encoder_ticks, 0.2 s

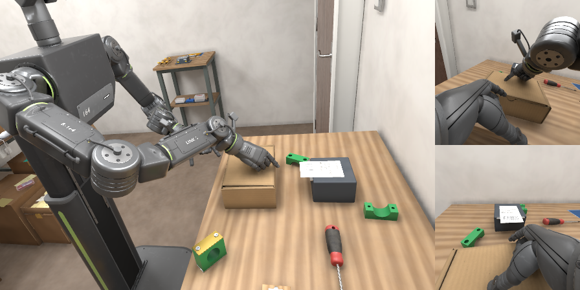R joints 61 22 -85 84 23 -56 120, 608 5 86, 19 55 -82, 88 -46 -10, 55, tips 13 -7 104, 13 86 105, 5 36 62, -8 34 55, -18 33 50. L joints 10 27 -56 126 -21 -67 115, 424 -4 109, 38 -67 -64, -87 -49 0, 54, tips 13 5 105, 13 -86 105, 5 -37 62, -8 -34 56, -18 -33 50. Torso joints 822. Base. Camera 673 -723 589, -23 83 -50, 97 17 -16
2743,2299,1075,3007,2314,1409,3414,55,13,-7,104,13,86,105,5,36,62,-8,34,55,-18,33,50,2164,2354,1405,3477,1814,1288,3355,54,13,5,105,13,-86,105,5,-37,62,-8,-34,56,-18,-33,50,822,0,0,2048

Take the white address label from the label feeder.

2709,2303,1071,3019,2189,1428,3469,53,11,-4,104,13,88,105,5,37,62,-8,34,54,-18,33,50,2149,2388,1418,3525,1825,1276,3351,53,13,6,104,12,-83,105,5,-36,62,-8,-34,56,-17,-33,50,822,0,0,2048
